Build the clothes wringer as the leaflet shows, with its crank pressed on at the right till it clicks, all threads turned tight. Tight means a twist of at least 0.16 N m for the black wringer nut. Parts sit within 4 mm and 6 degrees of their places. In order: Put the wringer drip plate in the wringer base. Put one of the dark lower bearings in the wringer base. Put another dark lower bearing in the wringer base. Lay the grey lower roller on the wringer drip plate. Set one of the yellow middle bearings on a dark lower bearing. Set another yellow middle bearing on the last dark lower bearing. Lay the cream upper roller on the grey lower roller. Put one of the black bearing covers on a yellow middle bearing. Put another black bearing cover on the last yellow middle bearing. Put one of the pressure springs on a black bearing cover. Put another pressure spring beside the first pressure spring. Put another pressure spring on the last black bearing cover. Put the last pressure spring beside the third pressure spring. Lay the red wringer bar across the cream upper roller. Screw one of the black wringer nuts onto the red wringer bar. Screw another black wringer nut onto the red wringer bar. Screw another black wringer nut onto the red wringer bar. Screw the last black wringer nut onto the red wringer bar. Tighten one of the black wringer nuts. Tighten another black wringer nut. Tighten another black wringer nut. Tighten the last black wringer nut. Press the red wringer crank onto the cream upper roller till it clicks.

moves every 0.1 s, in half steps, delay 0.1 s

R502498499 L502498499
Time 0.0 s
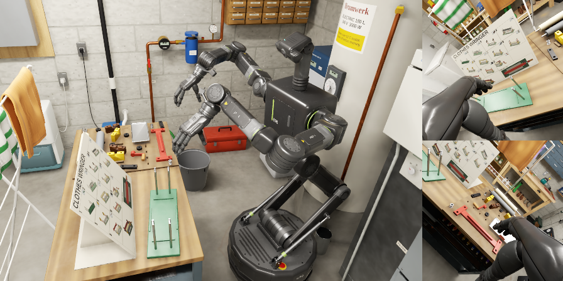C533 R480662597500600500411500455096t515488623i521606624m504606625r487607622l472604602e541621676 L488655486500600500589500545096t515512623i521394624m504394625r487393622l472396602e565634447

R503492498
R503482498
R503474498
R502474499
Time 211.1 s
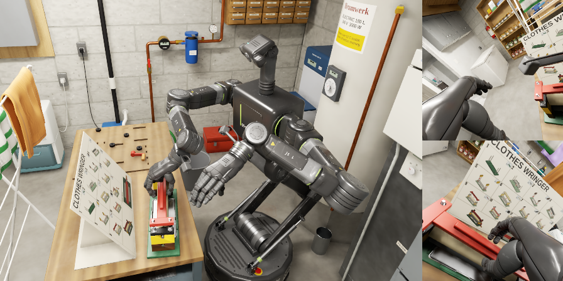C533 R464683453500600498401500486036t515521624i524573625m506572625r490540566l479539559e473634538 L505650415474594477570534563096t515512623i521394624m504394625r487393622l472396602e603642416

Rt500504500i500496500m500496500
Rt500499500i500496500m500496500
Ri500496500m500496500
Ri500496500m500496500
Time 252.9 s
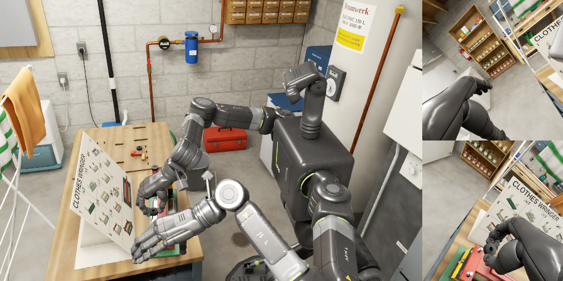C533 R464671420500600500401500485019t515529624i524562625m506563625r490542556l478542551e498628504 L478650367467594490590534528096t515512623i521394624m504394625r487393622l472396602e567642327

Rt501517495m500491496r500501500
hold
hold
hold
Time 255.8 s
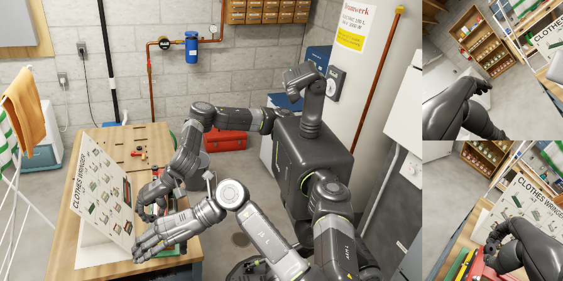C533 R463677418500600500401499486019t515529624i524562625m506563625r490543556l478542551e498632501 L478650367467594490590534528096t515512623i521394624m504394625r487393622l472396602e568642327

hold
hold
R502498503
hold
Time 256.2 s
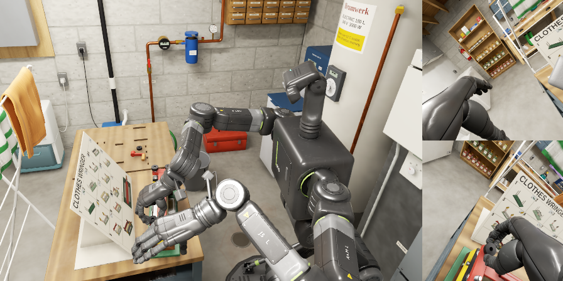C533 R463678418499600500401499487019t515529624i524562625m506563625r490543556l478542551e498632501 L478650367467594490590534528096t515512623i521394624m504394625r487393622l472396602e568642327

Rt501509498i499495499m500496498
R501496502t500501500i500499500m500499500
Rt500499500i500501500m500501500
Rt500499500i500502500m500502500
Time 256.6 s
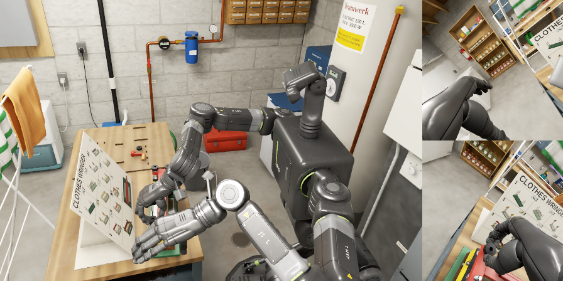C533 R463678418499600500401499486020t515528625i524563626m506563625r490543556l478542551e498632501 L478650367467594490590534528096t515512623i521394624m504394625r487393622l472396602e568642327

Rt500499500i500502500m500502500
Rt500498500i500503500m500503500
R502486503t500495500i500506500m500505500r500499504l500499503
R502464503m500505500
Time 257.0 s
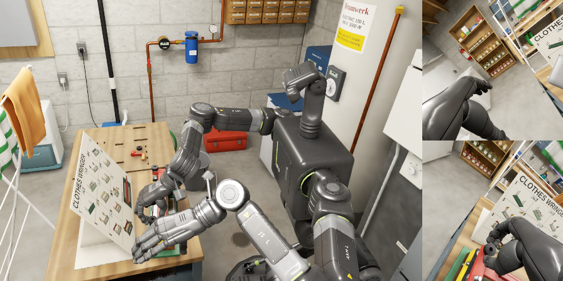C533 R463678418499600500401499486024t515526625i524565626m506566625r490543556l478542551e498632501 L478650367467594490590534528096t515512623i521394624m504394625r487393622l472396602e568642327

R501454509r500498507l501498506
R497458518t501497500i500504500m500504500l500499503e502474508
R492474540r500501503l501498503
R484486566r500500502l501499503
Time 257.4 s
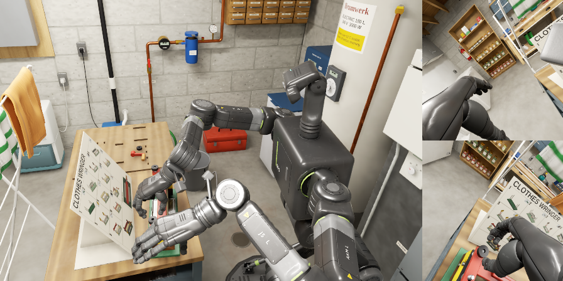C533 R463671419499600500401499486035t515522625i524571626m506571625r490541563l478540556e498629502 L478650367467594490590534528096t515512623i521394624m504394625r487393622l472396602e568642327

R477496589r500500502
R472498604r500499503
R469498610r500499501l500500501e501504593
R470498612r500499501e508498594
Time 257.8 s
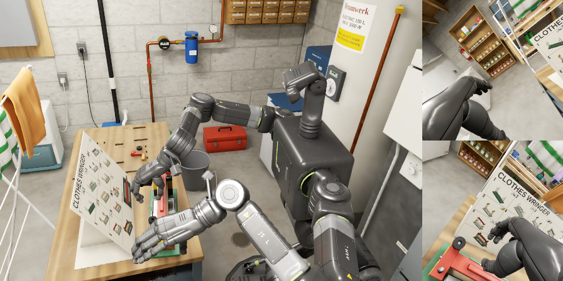C533 R458670436499600499401499487038t515520625i524573626m506573625r490541565l479539559e497629518 L478650367467594490590534528096t515512623i521394624m504394625r487393622l472396602e568642327

R472496611
R472496611
R470498612
R470500612
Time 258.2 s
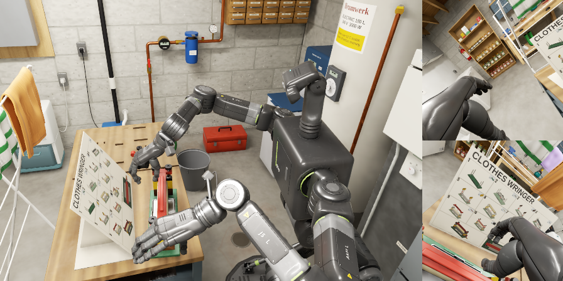C533 R451670458499600499401499486038t515520625i524573626m506573625r490540566l479539559e499630538 L478650367467594490590534528096t515512623i521394624m504394625r487393622l472396602e568642327

R470504612e531508577
R470510612
R472514611
R472522611
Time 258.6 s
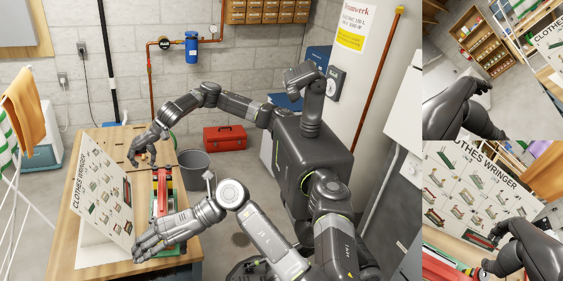C533 R444671484499600499401499486038t515520625i524573626m506573625r490540566l479539559e507634559 L478650367467594490590534528096t515512623i521394624m504394625r487393622l472396602e569642327

R471526609
R471532607
R471534607e532516544
R472534604
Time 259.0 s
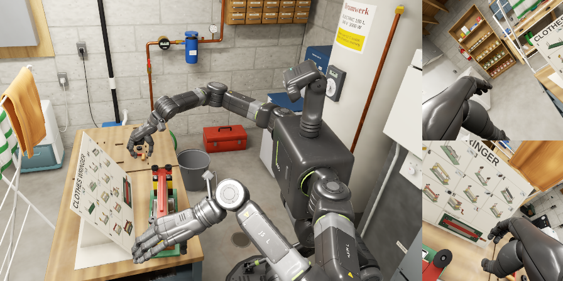C533 R438676504500600499401500486038t515520625i524573626m506573625r490540566l479539559e513638568 L478650367467594490590534528096t515512623i521394624m504394625r487393622l472396602e569642327

R473534605
R472532604500502500500
R471536607
R472536604e518514517
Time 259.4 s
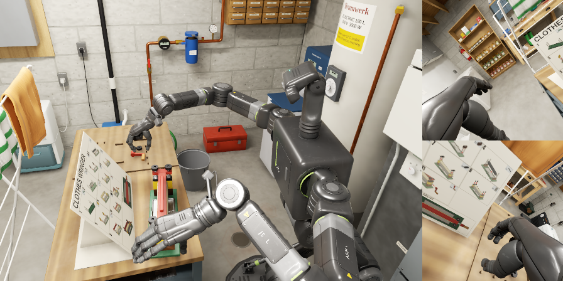C533 R431685528500600499401500487038t515520625i524573626m506573625r490540566l479539559e521643577 L478650368467594490590535528096t515512623i521394624m504394625r487393622l472396602e568643327

R472536604e516512514
R472536604e510512508
R473536601
R473532601
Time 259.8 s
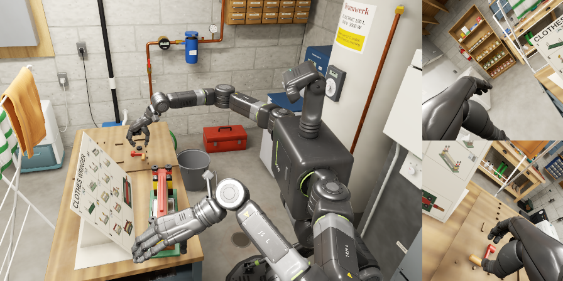C533 R425692547500600499401500487038t515520625i524573626m506573625r490540566l479539559e523645579 L478650368467594490590534528096t515512623i521394624m504394625r487393622l472396602e568642327

R478528586
R484522566
R489512540
R496502516
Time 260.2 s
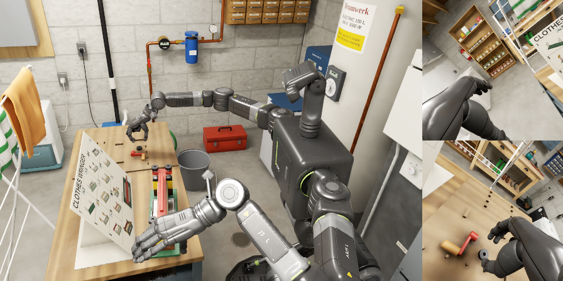C533 R420698565500600499401500487038t515520625i524573626m506573625r490540566l479539559e522648577 L478650368467594490590534528096t515512623i521394624m504394625r487393622l472396602e569642327

hold
hold
hold
hold
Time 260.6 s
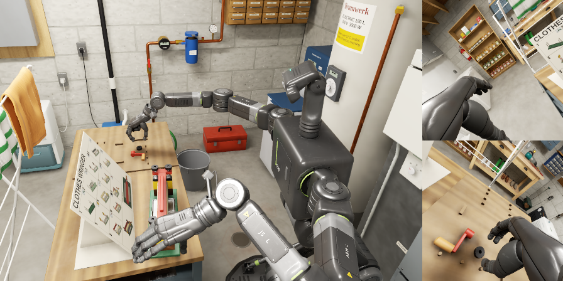C533 R420699567500600499401500487038t515520625i524573626m506573625r490540566l479539559e521649577 L478650368467594490590534528096t515512623i521394624m504394625r487393622l472396602e569642327

hold
R502498496
hold
hold
R502496499
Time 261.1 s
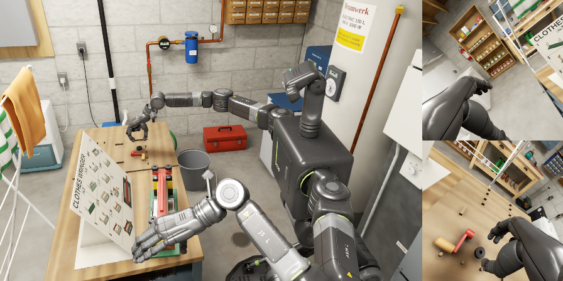C533 R420699567500600499401500487038t515520625i524573626m506573625r490540566l479539559e521649577 L478650368467594490590534528096t515512623i521394624m504394625r487393622l472396602e569642327

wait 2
R502516499
R500534500500498500500
R500544500
R500540500t500504500i500496500m500497500
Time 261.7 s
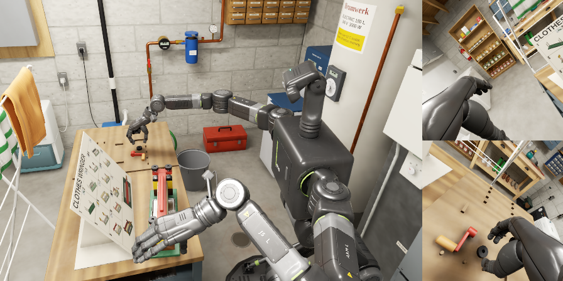C533 R419704567500600499401500486038t515520625i524573626m506573625r490540566l479539559e521650576 L478650368467594490590534528096t515512623i521394624m504394625r487393622l472396602e569642327

R502536499t500506500i500494500m500495500
R503528501i500494500
R503516501t500505500i500494500m500495500
Rt500505500i500494500m500495500
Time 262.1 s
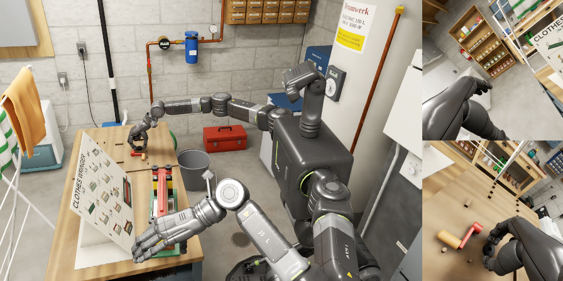C533 R419711567500600499401500486027t515526625i524567626m506568625r490540566l479539559e520654575 L478650368467594490590534528096t515512623i521394624m504394625r487393622l472396602e569642327

R502498499t500505500i500494500m500495500
R502498499t499500500m500495500
Rt500502499i499497499m500499500
Rt500509498i499495499m500498499r500501499
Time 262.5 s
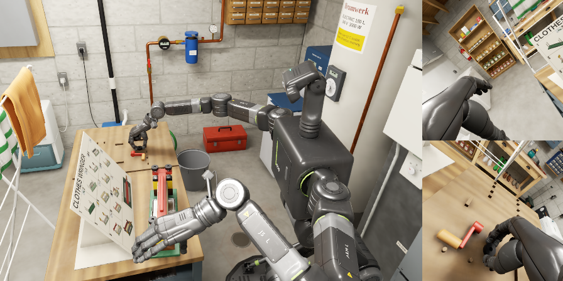C533 R419711567500600499401500486022t515527625i524563626m506564626r490540566l479539559e520654575 L478650368467594490590534528096t515512623i521394624m504394625r487393622l472396602e569642327

Rt502517496i499493498m500496498r500500497l501501498
Rt502520494i498491497m500493497
Rr500500497l501500497
Rt502519494i498489496m500491496r500500497l500500498
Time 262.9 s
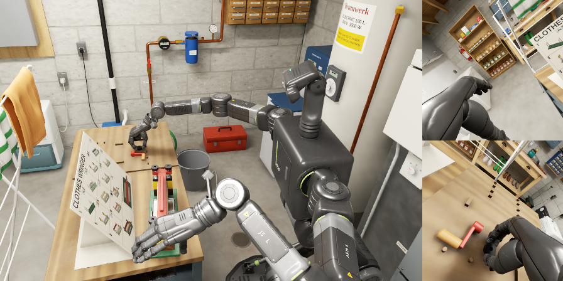C533 R419712567500600499401500486019t515530624i524563626m506564625r490540564l479540557e520654575 L478650368467594490590534528096t515512623i521394624m504394625r487393622l472396602e569642327

Rt502518495m500491497r500500497l500500498
R502486499r500500497l500500498
R502464499e502478503
R505444490t502519494i498490497r500501497l500501498
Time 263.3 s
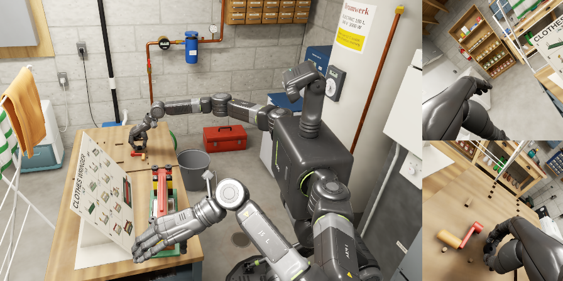C533 R419710567500600499401500486019t515529625i524562626m507564625r490540560l479539555e520654575 L478650368467594490590534528096t515512623i521394624m504394625r487393622l472396602e569642327

R512438474
R521444450502498499500r500501498l500501498
R530446426500496500500
R536452410500494500500r500501498l500501498
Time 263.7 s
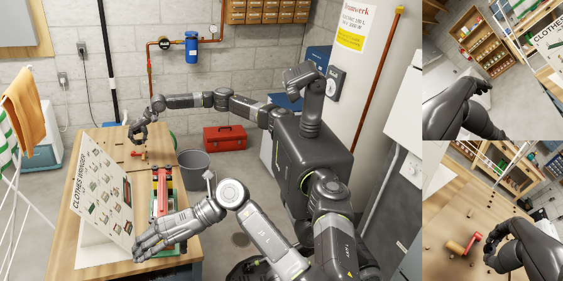C533 R423697557500600500401500485019t515530625i524562626m507564625r490541558l478541552e523647579 L478650368467594490590534528096t515512623i521394624m504394625r487393622l472396602e569642327

R538454404500494500500
R539452403500494500500
R538452402r499502499e495478496
R538452404499494498500e490476492
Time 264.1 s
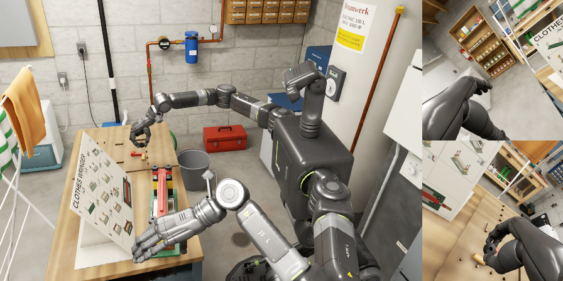C533 R430689540500600500402500482019t515530625i524562626m507564625r490542556l478541551e524645580 L478650368467594490590534528096t515512623i521394624m504394625r487393622l472396602e569642327

R538452402499494498500e484478486
R539454403499494498500e482480483
R538452404500494500500
R538454404500494500500
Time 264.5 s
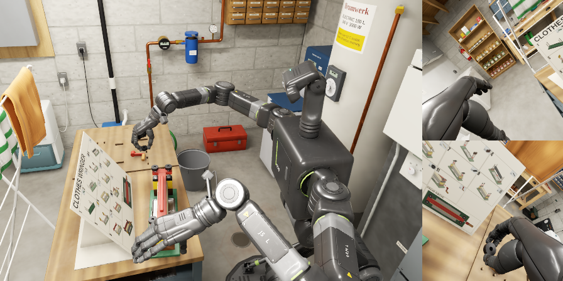C533 R437680520500600500402500478019t515530625i524562626m507564625r490543556l478542551e521640577 L478650367467594490590534528096t515512623i521394624m504394625r487393622l472396602e568642327

R539454403
R539454403499496498500
R538456402499494498500e467472457
R538464402500494500500e465472451
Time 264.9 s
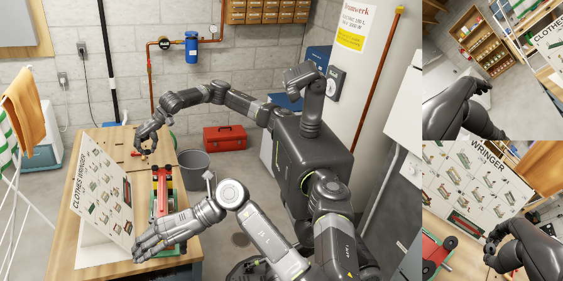C533 R445671500500600500403500475019t515530625i524562626m507564625r490543556l478542551e515636571 L478650367467594490590534528096t515512623i521394624m504394625r487393622l472396602e569642327

R542472400500494500500e467476450
R542478397498494501500e466480444
R542490397498494501500e466480436
R542498397500494500500
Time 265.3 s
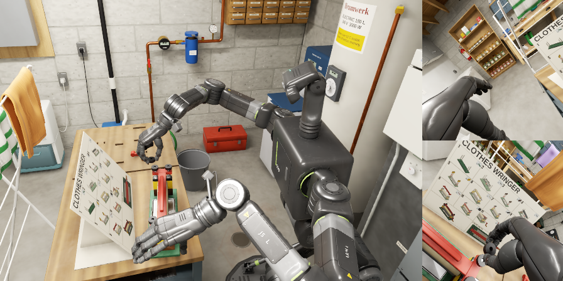C533 R453666478500600500404500471019t515530625i524562626m507564625r490543556l478542551e508631560 L478650367467594490590534528096t515512623i521394624m504394625r487393622l472396602e568643327

R541498395500494500500t503518494m499491496
R541504398499494498500
R541502398497494499500
R541500398498494501500e477490413
